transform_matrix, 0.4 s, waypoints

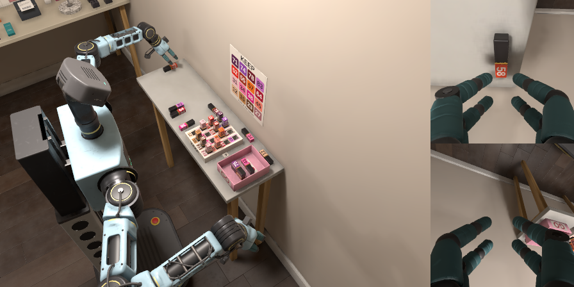R 374 -431 187, 41 22 -88, -48 88 0, 27, tips 19 -22 131, 19 21 131, -19 21 131, -19 -21 131. L 498 632 63, 45 5 -89, -14 99 -1, 26, tips 19 21 131, 19 -21 131, -19 -21 131, -19 21 131. Base. Camera 123 -836 1228, 23 58 -78, 91 -42 -4
right matrix: -0.777 -0.476 0.411 0.374 -0.421 0.879 0.222 -0.431 -0.467 0.000 -0.884 0.187; gripper: 0.027; thumb: 0.019 -0.022 0.131; index: 0.019 0.021 0.131; middle: -0.019 0.021 0.131; ring: -0.019 -0.021 0.131
left matrix: -0.883 -0.137 0.449 0.498 -0.127 0.991 0.052 0.632 -0.451 -0.011 -0.892 0.063; gripper: 0.026; thumb: 0.019 0.021 0.131; index: 0.019 -0.021 0.131; middle: -0.019 -0.021 0.131; ring: -0.019 0.021 0.131
base: 0.000 0.000 0.000

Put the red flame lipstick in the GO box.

right matrix: -0.777 -0.476 0.411 0.374 -0.420 0.879 0.224 -0.431 -0.468 0.001 -0.884 0.187
left matrix: -0.882 -0.132 0.452 0.497 -0.117 0.991 0.060 0.629 -0.456 0.000 -0.890 0.025; index: 0.019 -0.020 0.131
